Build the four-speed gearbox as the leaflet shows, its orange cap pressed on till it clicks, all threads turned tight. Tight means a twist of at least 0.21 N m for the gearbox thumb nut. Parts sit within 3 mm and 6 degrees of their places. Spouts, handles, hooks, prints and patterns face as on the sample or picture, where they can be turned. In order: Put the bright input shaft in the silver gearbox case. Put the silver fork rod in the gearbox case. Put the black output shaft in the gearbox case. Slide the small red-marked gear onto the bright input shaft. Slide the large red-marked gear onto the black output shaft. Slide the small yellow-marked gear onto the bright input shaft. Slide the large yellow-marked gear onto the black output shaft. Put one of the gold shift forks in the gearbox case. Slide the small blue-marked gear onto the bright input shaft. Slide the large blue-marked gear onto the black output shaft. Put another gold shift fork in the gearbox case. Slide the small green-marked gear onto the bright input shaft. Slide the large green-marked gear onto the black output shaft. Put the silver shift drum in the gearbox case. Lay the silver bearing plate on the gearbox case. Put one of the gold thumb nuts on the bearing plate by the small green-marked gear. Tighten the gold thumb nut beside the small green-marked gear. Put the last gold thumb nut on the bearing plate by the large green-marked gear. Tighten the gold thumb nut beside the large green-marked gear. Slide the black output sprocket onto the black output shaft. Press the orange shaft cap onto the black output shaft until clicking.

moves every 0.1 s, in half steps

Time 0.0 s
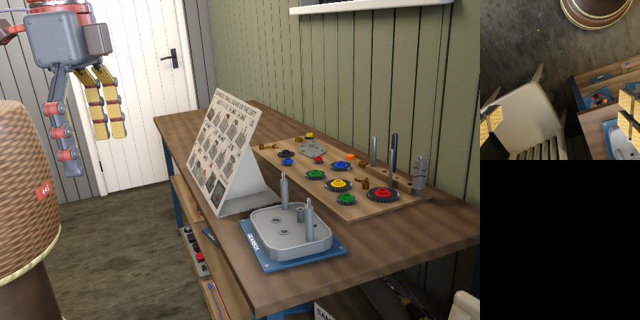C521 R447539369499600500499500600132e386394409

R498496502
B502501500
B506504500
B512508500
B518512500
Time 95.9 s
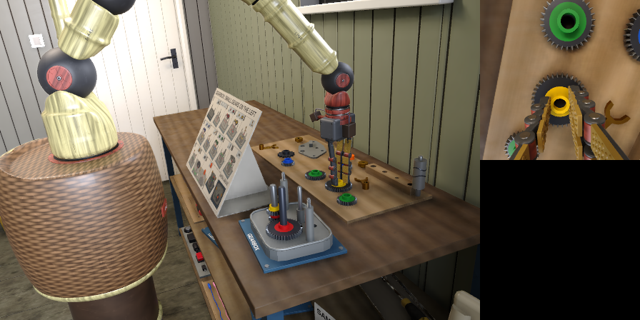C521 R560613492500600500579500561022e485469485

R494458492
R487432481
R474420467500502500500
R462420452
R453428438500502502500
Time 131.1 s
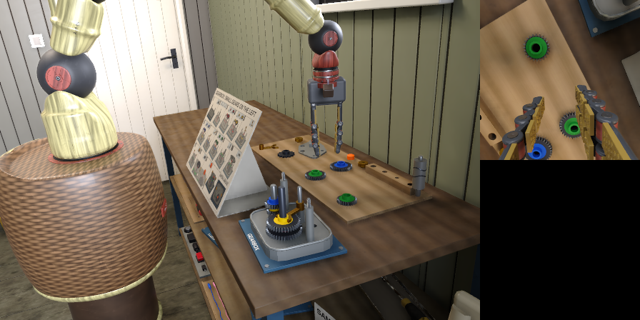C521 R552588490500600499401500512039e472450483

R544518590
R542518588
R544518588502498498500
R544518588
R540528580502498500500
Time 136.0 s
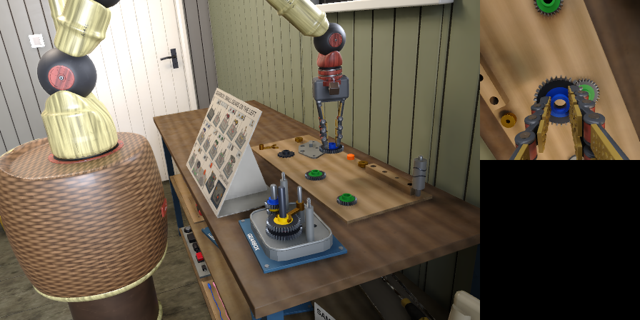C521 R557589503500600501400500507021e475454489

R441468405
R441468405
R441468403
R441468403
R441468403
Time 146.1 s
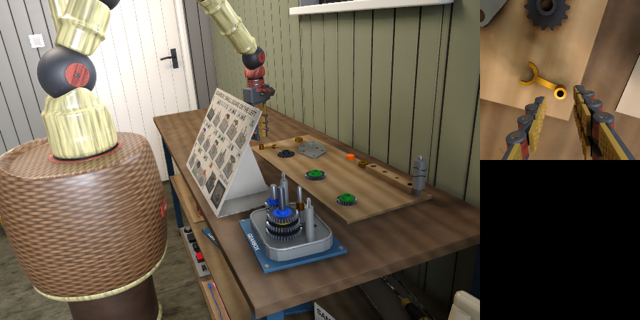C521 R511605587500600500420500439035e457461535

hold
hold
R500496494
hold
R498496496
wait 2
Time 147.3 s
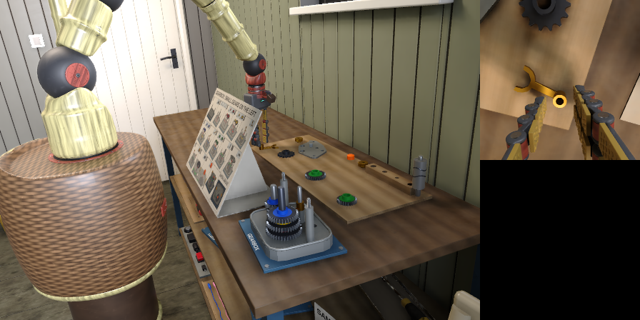C521 R512612587500600500420500439035e459465536

R498518496
R498510496
hold
hold
R498498500500500500473
hold
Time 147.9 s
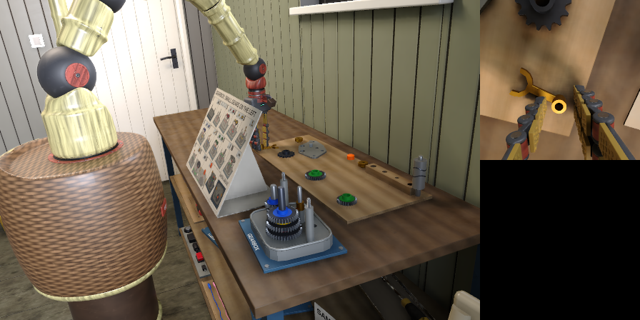C521 R512615586500600500420500439034e460467537

hold
R498498498
hold
hold
hold
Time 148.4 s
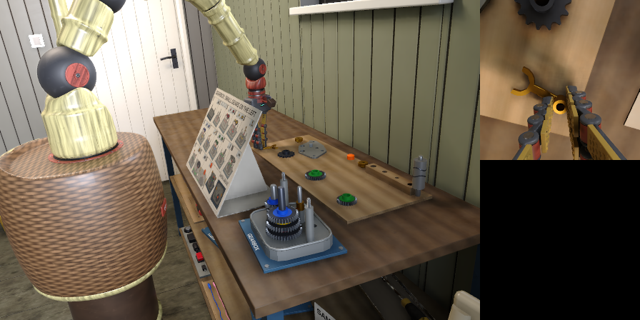C521 R511615586500600500420500439016e460467537

hold
hold
hold
hold
hold
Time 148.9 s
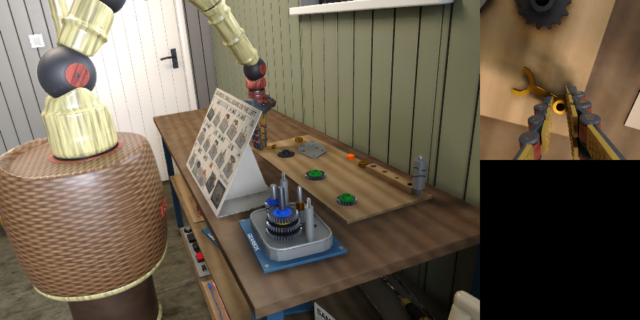C521 R511615586500600500420500439015e460467537

R498476498500510498500
R498454498500522500500
R498440498500530500500
R498440492500536500500
R503444484500538500500
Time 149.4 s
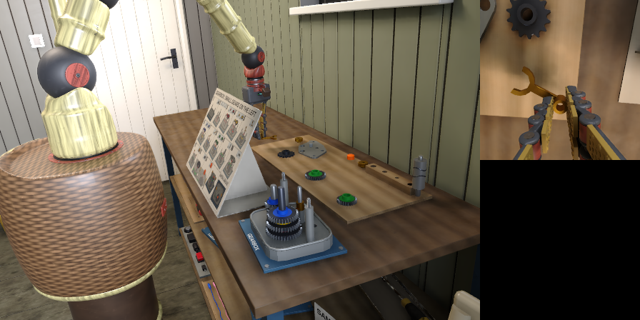C521 R512603586501600500408501461015e456460534

R507450476500536500500
R508464466500536502500
R512472457500536500500
R515480447500536500500
R517484439498536500500
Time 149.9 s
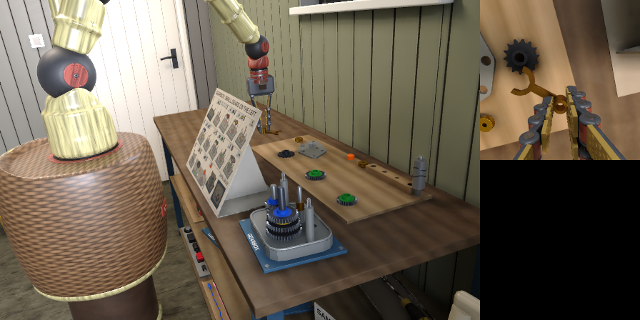C521 R515596575500600500400500494015e456453527

R517486437498538500500
R517486437500538500500
R517486439500536500500
R517486439500536500500
R517488437498536500500
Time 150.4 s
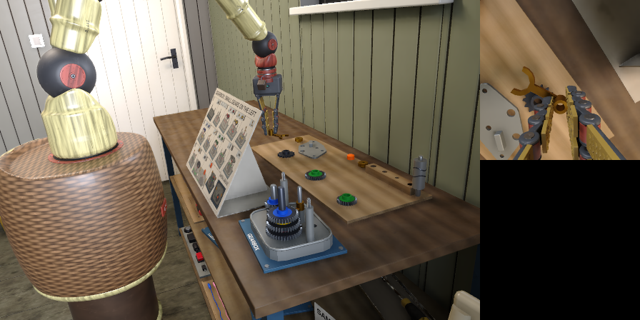C521 R520593558500600500404500529015e457449518

R517486437498536500500
R517486439500536500500
R517488439500536500500
R517488437500536500500
R517486437498538500500
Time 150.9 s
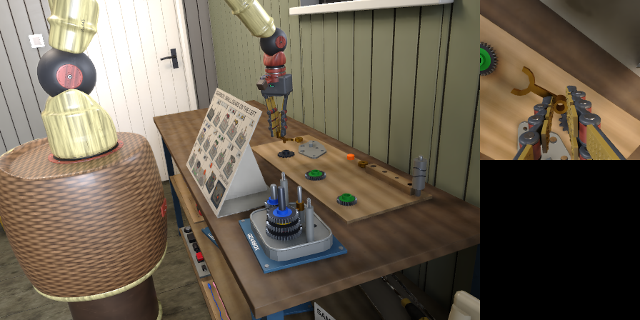C521 R526590542500600501420499560015e459446509

R517486437498538500500
R517486439498536498500
R517488439500536498500
R517486439500536500500
R517488437500536500500
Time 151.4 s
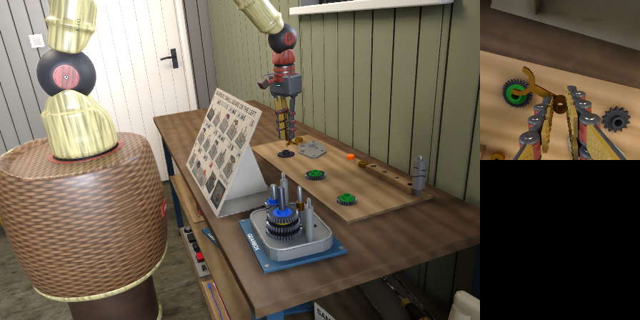C521 R531588526500600500445500583015e460444500

R517488437498536500500
R517488437498536500500
R517486439500536500500
R517486439500538500500
R517486437500538500500
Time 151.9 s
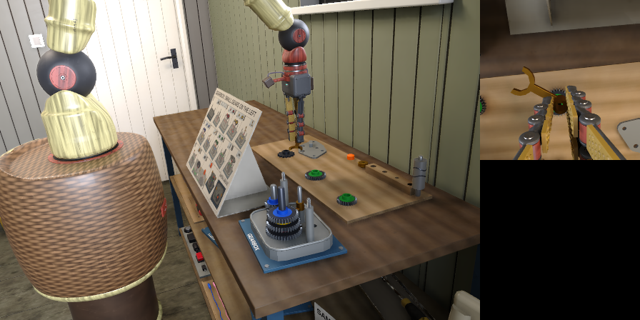C521 R536585509499600500477500597015e461443492

R517486437498536498500
R517486437498536498500
R517486439500536500500
R515488439500536500500
R511488437498536500500
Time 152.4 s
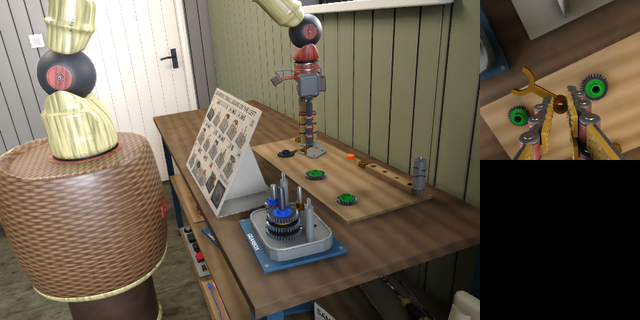C521 R541583493500600500511500599015e463443484

R505488440498536500500
R501486440500538500500
R497488440500538500500
R495488440500536500500
R491488440498536500500
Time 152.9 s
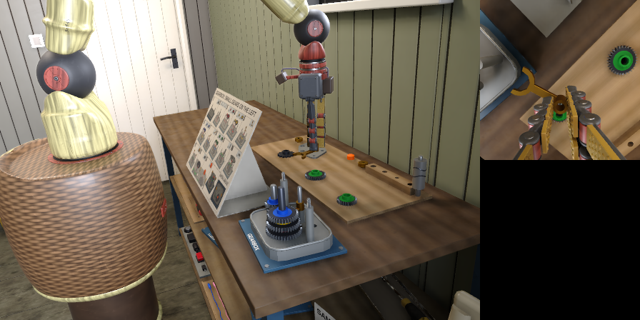C521 R541580477500600500544500590015e462441477

R487488441498536500500
R481488443500536500500
R477490443500536500500
R475488441500536500500
R473488441498536500500
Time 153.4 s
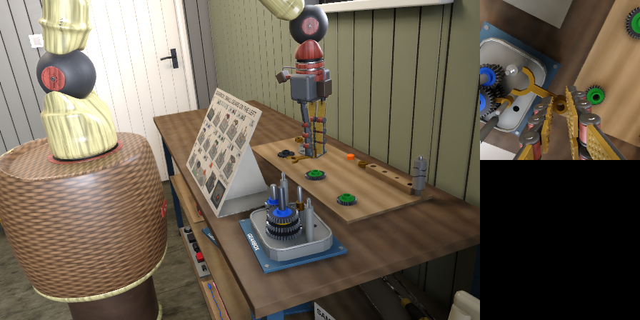C521 R536578461500600500572500569015e458439470

R469488443498536500500
R467490446500538500500
R467488446500538500500
R467492446498536500500
R471494447498534500500
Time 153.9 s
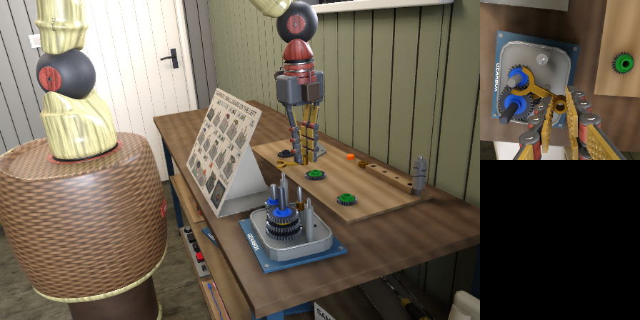C521 R528576446500600500591500540015e452436464

R472508457500530502500
R478520465500524500500
R487532479498514500500
R493534488
R496520498
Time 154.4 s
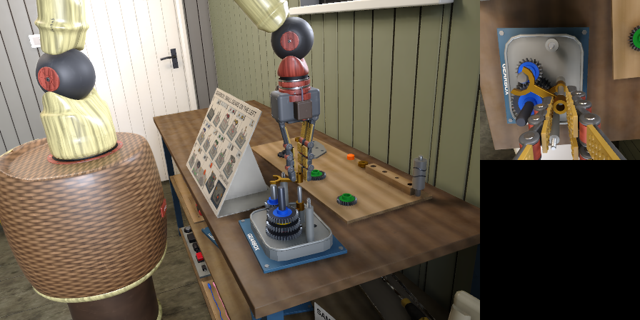C521 R524584439499600500596501526015e454438460

hold
hold
R496496500
hold
hold
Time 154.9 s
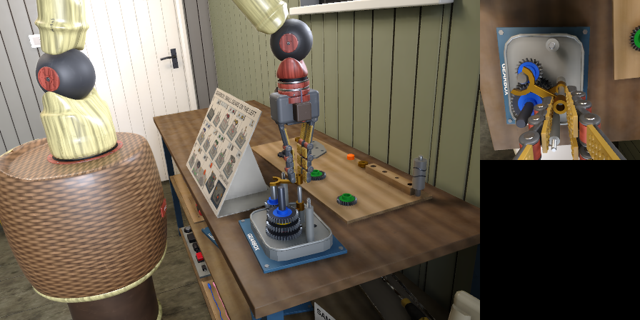C521 R524584440500600499596500527015e454438460

hold
R498496502
hold
hold
hold
R498504502502498500500
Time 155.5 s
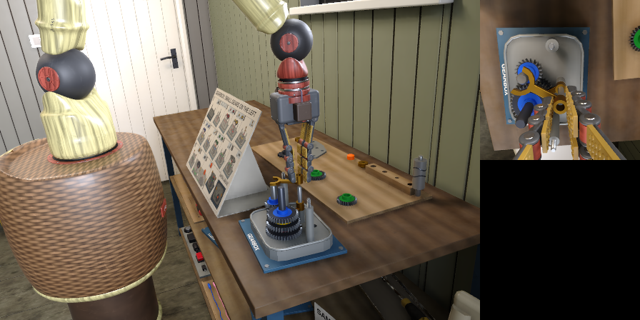C521 R524584440500600499596500527015e454438460

R500510502502494500500
R500512502
R498510502500498500500
R496510502
R498510500
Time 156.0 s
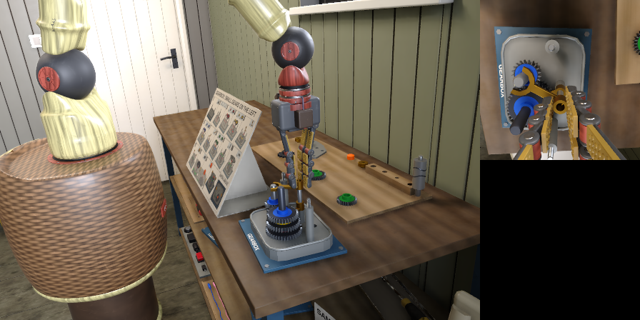C521 R524588440499600500596501529015e456440459

hold
hold
hold
hold
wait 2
R498510500
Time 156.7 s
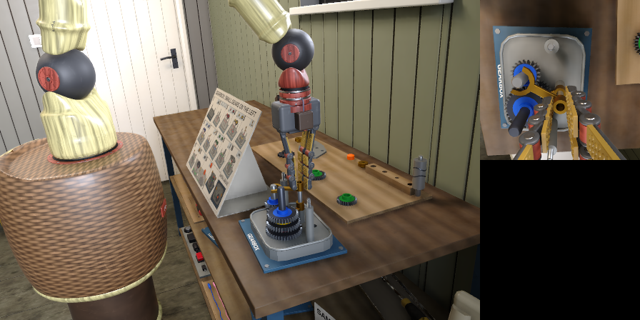C521 R524588440500600500596500529015e456441459

R498524500
R498526500
R498520500
R496516500
R496514500
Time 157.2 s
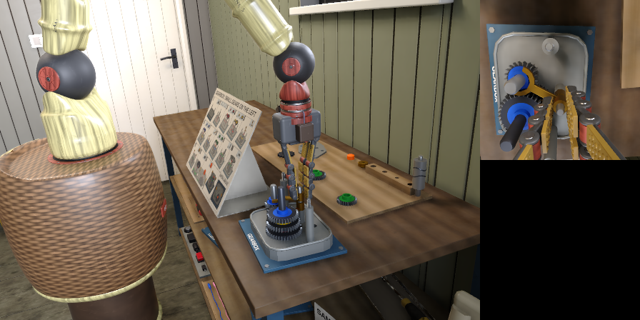C521 R524595440499600500596501529015e460444458

R498508502
hold
hold
R498498500
hold
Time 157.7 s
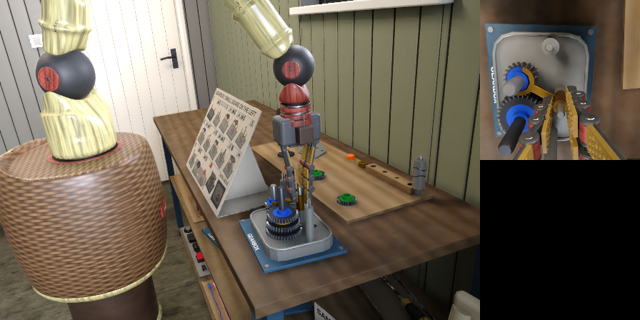C521 R524596440499600500596500529015e460445458

hold
hold
R498496500
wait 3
R498496500500500500510
hold
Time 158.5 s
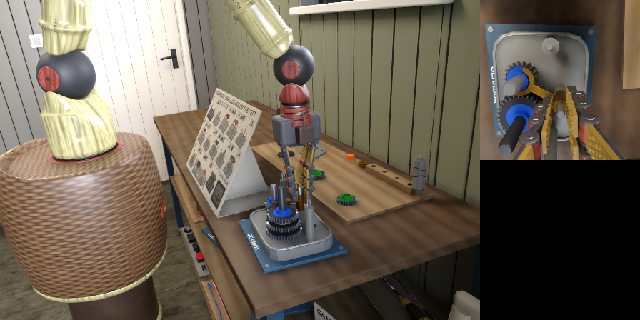C521 R524596440499600500596500529015e460445458

hold
hold
hold
hold
R498494502
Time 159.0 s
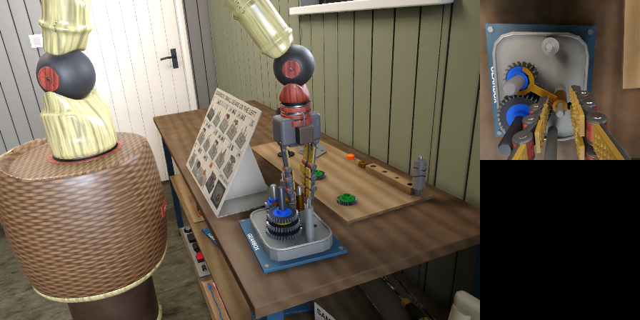C521 R524596440499600500596501529025e460445458

R498478502
R498456502
R502428504
R511422513500498500500
R538458534
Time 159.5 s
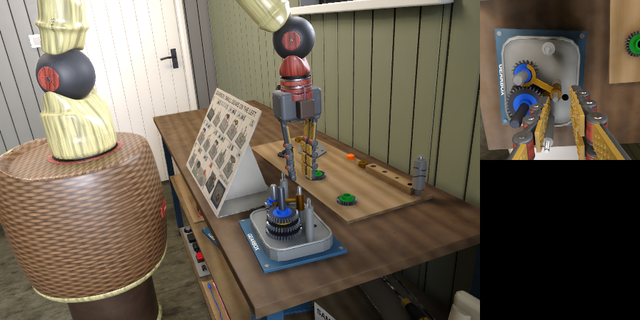C521 R526582442500600500595500530025e454438460

R563508553
R577542562
R577554562500500498515
R571556561
R567552559
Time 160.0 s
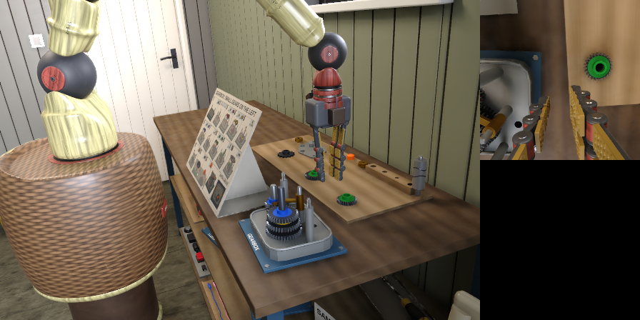C521 R547594458499600499595501530025e470450466

R565550557
R563548553
R546540540
R527528525
R512512509
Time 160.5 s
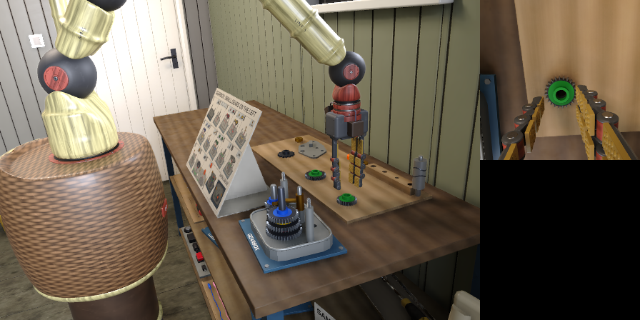C521 R559605469499600499595501530040e482463472

R502500502
hold
hold
R498510496
R498520496
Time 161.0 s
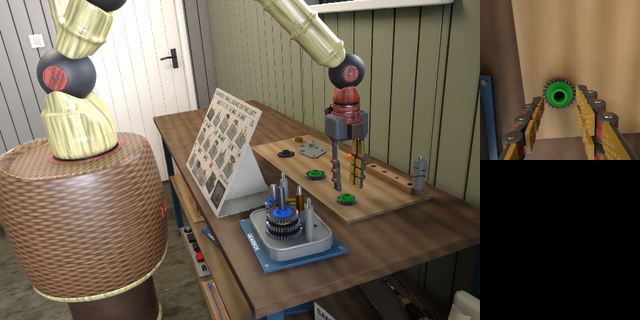C521 R559607469500600500595500530040e482464472

R498526498
R498522498
R496520498
R498516498
R498510500
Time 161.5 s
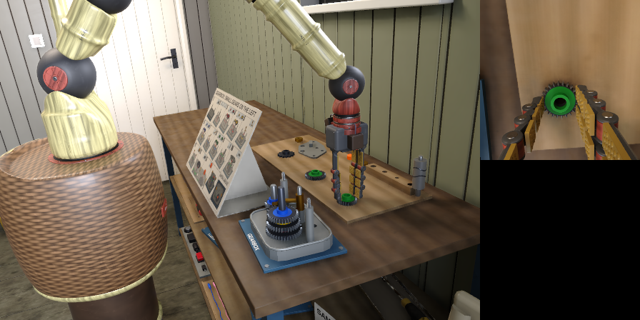C521 R559613469500600500595500530040e485468472

hold
hold
R498496498500500500472
hold
hold
hold
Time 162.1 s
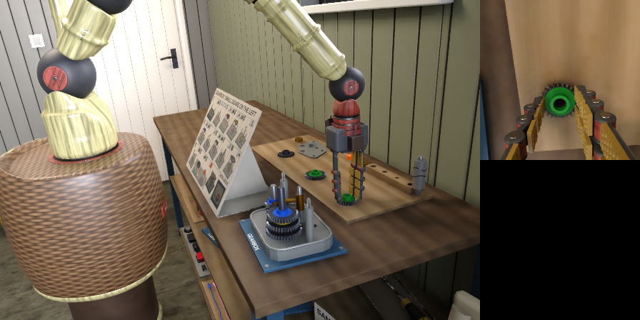C521 R559614469500600500595500530034e485468472

hold
hold
hold
hold
hold
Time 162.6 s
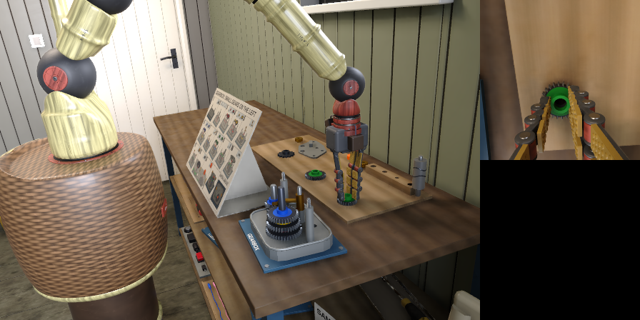C521 R559614469500600500595500530021e485468472

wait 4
R498494498
hold
hold
hold
R496476498
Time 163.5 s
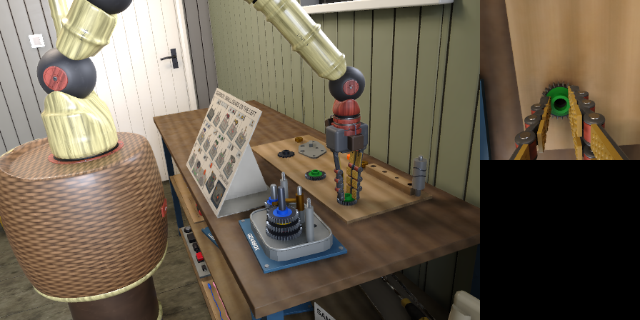C521 R559613469500600500595500530021e485468472

R492452496500498500500
R479426489500496500500
R461412482500494500500
R445408473500494500500
R434414465500496502500
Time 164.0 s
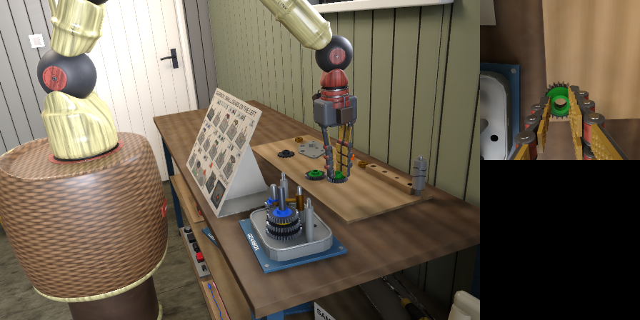C521 R550593464501600500594499534021e474453471

R428422461500496504500
R428424459500494504500
R422432458500494502500
R414444454500494502500
R405460451
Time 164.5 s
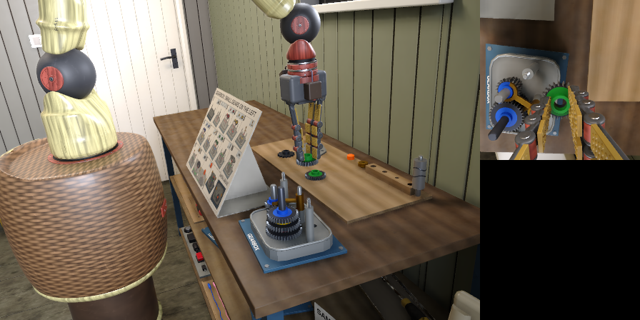C521 R529576453501600500592499539021e454436467

R403476451500496502500
R410498452498494502500
R422518458498494502500
R451532472
R477536489
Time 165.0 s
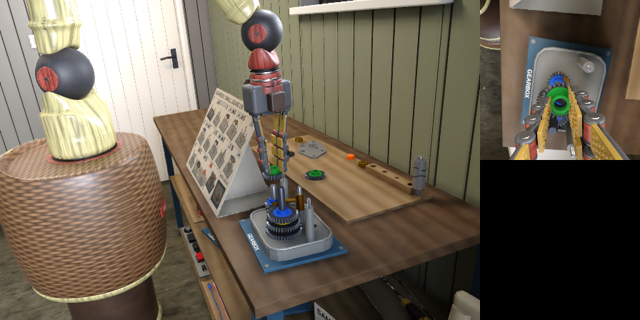C521 R510579443500600500591500542021e442431463

R494522498
R496506500
hold
hold
hold
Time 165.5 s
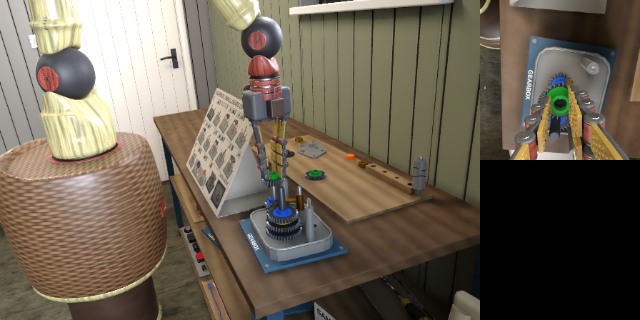C521 R510581443500600500591500542021e443433462

hold
R500498502
R500498502
hold
hold
R496502500
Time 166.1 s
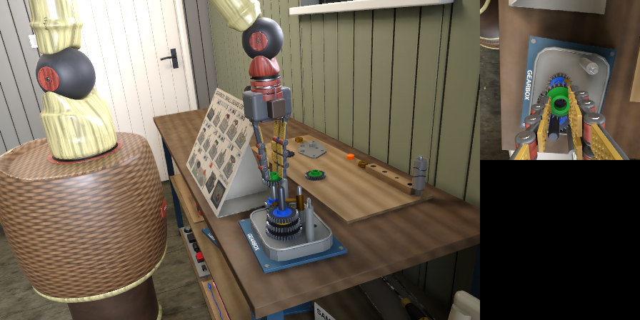C521 R510582443500600500591500542021e444433462

R496508502
R498510502
R498508502
R498508500
R498508500
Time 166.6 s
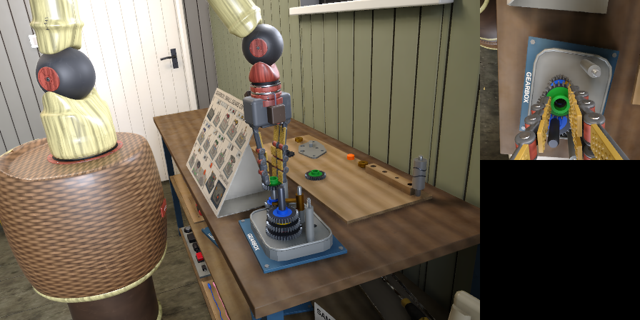C521 R510585443500600500591500542021e446434462

R498504500
hold
hold
hold
hold
R498508500
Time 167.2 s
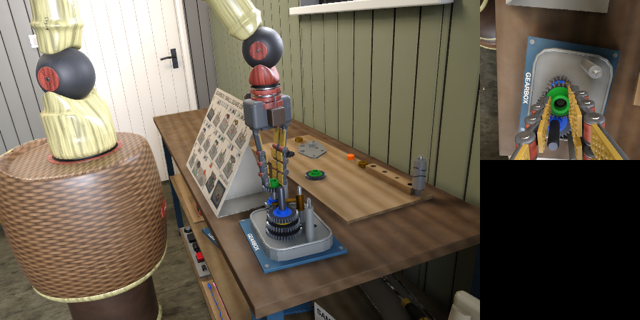C521 R510586443500600500591500542021e446435462

R498518502
R498520502
R498516500
R498514500
R498512500
